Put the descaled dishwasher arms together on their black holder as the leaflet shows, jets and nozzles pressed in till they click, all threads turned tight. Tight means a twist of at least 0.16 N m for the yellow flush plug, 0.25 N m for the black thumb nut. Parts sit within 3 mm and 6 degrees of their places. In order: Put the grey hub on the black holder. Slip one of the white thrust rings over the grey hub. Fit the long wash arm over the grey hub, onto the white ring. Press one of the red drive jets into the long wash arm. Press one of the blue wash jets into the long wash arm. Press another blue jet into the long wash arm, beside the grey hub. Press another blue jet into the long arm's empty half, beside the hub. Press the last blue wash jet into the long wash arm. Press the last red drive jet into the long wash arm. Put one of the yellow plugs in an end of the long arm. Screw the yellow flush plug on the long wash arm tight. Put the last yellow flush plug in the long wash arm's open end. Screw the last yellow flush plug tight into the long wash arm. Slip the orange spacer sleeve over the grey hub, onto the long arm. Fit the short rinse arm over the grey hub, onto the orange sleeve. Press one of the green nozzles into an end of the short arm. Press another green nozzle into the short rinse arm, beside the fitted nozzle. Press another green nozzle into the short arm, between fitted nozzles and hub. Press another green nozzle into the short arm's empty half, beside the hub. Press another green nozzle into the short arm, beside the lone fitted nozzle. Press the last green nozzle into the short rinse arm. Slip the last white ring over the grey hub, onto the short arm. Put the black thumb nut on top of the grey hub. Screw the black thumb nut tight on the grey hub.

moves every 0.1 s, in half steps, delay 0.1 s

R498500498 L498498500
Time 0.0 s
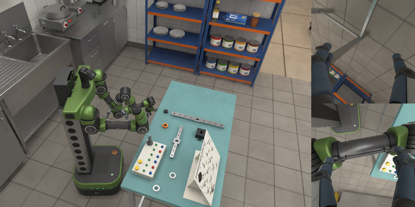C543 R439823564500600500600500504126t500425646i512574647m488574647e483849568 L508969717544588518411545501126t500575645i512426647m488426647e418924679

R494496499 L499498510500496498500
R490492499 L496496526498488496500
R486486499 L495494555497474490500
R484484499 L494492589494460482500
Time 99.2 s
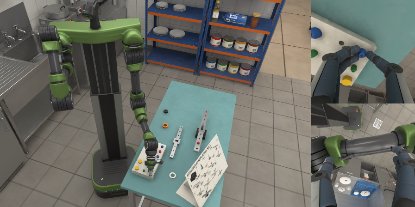C543 R373695538500600500518500402126t500425646i512574647m488574647e385718489 L502883488500600500501500400013t500515646i512485647m488485647e475806585

Lt500492497i500505498m500506498
Lt500484493i500510496m500511496
Lt500480491i500514494m500515494
L500490502
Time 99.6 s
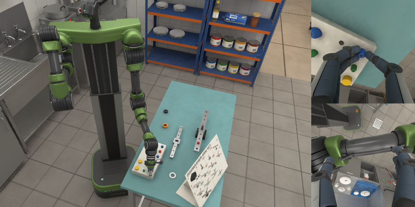C543 R373695538500600500518500402126t500425646i512574647m488574647e385718489 L502883488500600500501500400009t500512645i512486646m488485647e475806585

L500482502t500483492i500514494m500516493
L500476502
L502476504
L515478515
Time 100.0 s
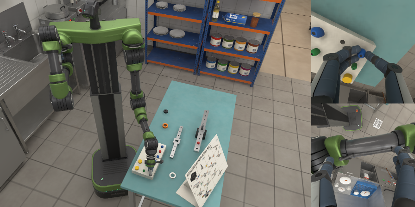C543 R373695538500600500518501402126t500425646i512574647m488574647e385718489 L502881488500600500501500400009t500512645i512487646m488485646e474806586

L535484529
L565484553
L591484574
L610480589
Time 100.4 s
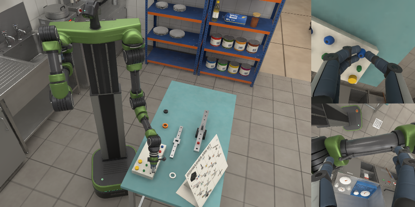C543 R373695538500600500518501402126t500425646i512574647m488574647e385718489 L509878493500600500501500400009t500512645i512487646m488485646e474806588

L619480596
L623480598
L623480600
L623480598
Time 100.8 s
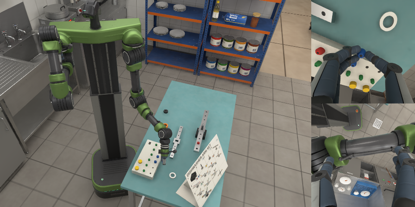C543 R373695538500600500518500402126t500425646i512574647m488574647e385718489 L528875508500600500501500400009t500512645i512487646m488485646e475807593

L623478598
L623478598
L623480600
L623480600
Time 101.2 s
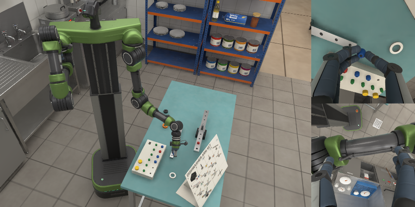C543 R373695538500600501518501402126t500425646i512574647m488574647e385718489 L548872524500600499501499400009t500512645i512487646m488485646e478806593

L623480600
L623478598
L621478598
L621478598
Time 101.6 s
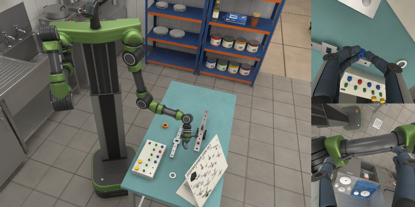C543 R374695538500600500518500402126t500425646i512574647m488574647e385718489 L568869539500600499501499400009t500512645i512487646m488485646e487805592

L621478598t500484493m500516493
L617482596
L608486589
L582496569
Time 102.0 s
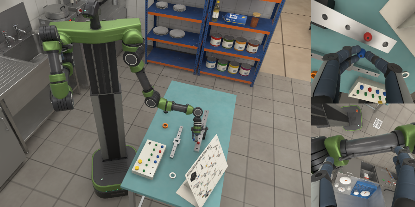C543 R374695538500600500518500402126t500425646i512574647m488574647e385718489 L588867554500600500501500400009t500512645i512487646m488485646e502801592

L554502547
L526504526
hold
hold
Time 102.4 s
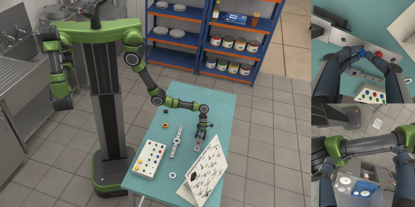C543 R374695538500600500518500402126t500425646i512574647m488574647e385718489 L597867562500600500501500400009t500512645i512487646m488485646e512797593

hold
hold
hold
hold
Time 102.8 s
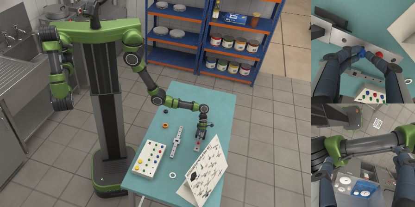C543 R374695538500600500518501402126t500425646i512574647m488574647e385718489 L597867562500600500501500400009t500512645i512487646m488485646e513796593

hold
L496498500
hold
hold
hold
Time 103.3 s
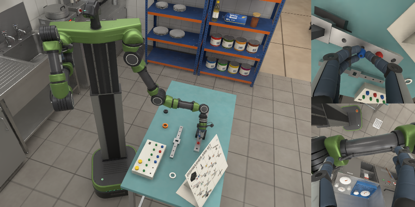C543 R374695538500600500518500402126t500425646i512574647m488574647e385718489 L597867562500600500501500400009t500512645i512487646m488485646e513796593

L498498500
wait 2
L498500500502500500500
L498504500508500499500
L500508498514500499500
L500512498514500499500
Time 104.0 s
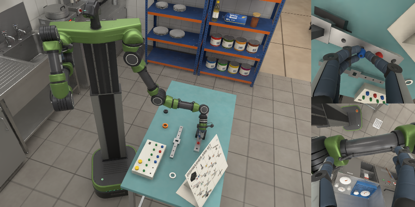C543 R374695538500600500518500402126t500425646i512574647m488574647e385718489 L597868561500600502501502400009t500512645i512487646m488485646e513796593

L500512498
L498512500
L498512500504500498500
L498512500506500497500t500485494i500514494m500517493
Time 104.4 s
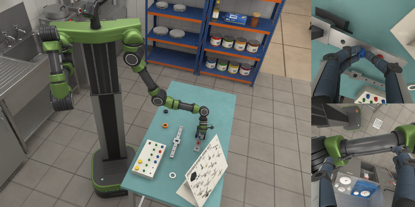C543 R374695538500600500518501402126t500425646i512574647m488574647e385718489 L597870561500600507501507400009t500512645i512487646m488485646e514796591

L496512498510500497500
L496512496512500497500
L495512494512500495500
L496514496
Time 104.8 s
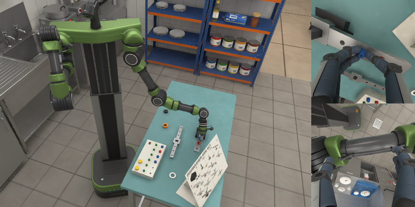C543 R374695538500600500518500402126t500425646i512574647m488574647e385718489 L597872561502599513502513401009t500512645i512487646m488486646e514796590

L496514498
L498514502502500500500
L498514502
L498514502
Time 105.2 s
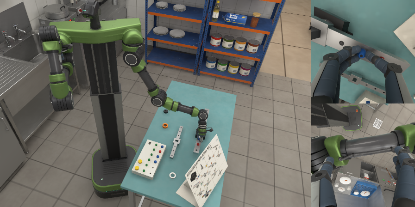C543 R374695538500600500518501402126t500425646i512574647m488574647e385718489 L597875560503599515502515401009t500512645i512487646m488486646e513795589

L498518502
L496520502
L496522504
L496526504t500482491i500513495m500514495
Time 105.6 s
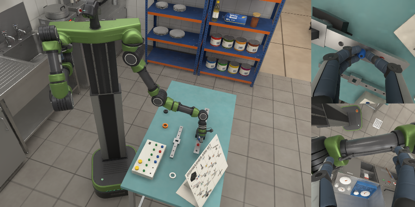C543 R373695538500600500518500402126t500425646i512574647m488574647e385718489 L597875560503599515502515401008t500512645i512487646m488486646e515795589

L500502504
hold
hold
L500502504
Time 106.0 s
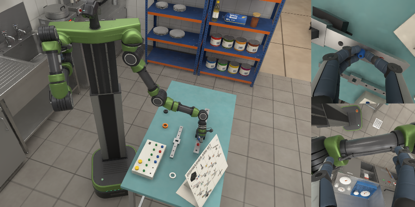C543 R373695538500600501518501402126t500425646i512574647m488574647e385718489 L597875560503599515502515401008t500511644i512486646m488485646e515795589

hold
hold
L497498508496500500500
L499492510490500501500
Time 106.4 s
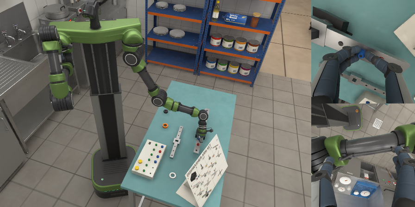C543 R373695538500600500518500402126t500425646i512574647m488574647e385718489 L597875560503599516501515401008t500511644i512486646m488485646e514795589

L499486510486500503500
L501484510486500503500
L499488508490500503500
hold
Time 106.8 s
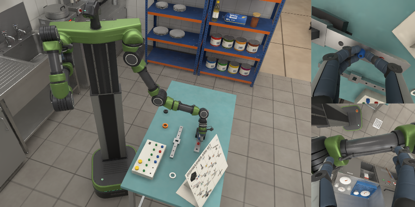C543 R374695538500600500518501402126t500425646i512574647m488574647e385718489 L597873561501600509501509400008t500511644i512486646m488485646e514795591

hold
hold
hold
hold
L498496502t500491497i500507498m500508498
